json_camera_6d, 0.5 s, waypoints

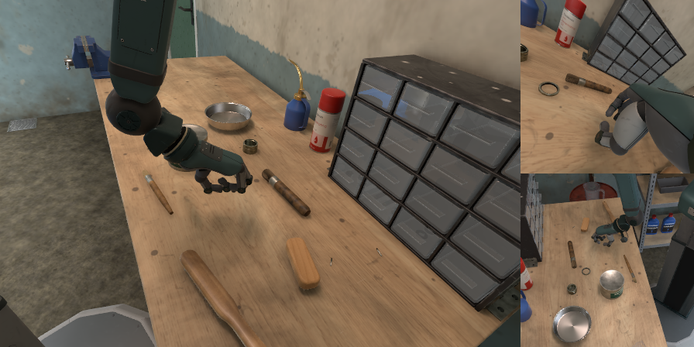R -66 40 570, 3 72 69, 100 -3 -1, 5, tips 18 32 106, 18 61 108, 6 44 74. Camera 442, 9 -79 -61
{"arm": {"position": [-0.066, 0.040, 0.570], "rotation": [-0.016, -0.691, 0.723, 0.999, -0.035, -0.011], "gripper": 0.005, "thumb": [0.018, 0.032, 0.106], "index": [0.018, 0.061, 0.108], "middle": [0.006, 0.044, 0.074]}}

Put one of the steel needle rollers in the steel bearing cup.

{"arm": {"position": [0.108, 0.116, 0.496], "rotation": [0.235, -0.658, 0.715, 0.970, 0.210, -0.125], "gripper": 0.005, "thumb": [0.018, 0.031, 0.106], "index": [0.018, 0.061, 0.108], "middle": [0.006, 0.043, 0.073]}}
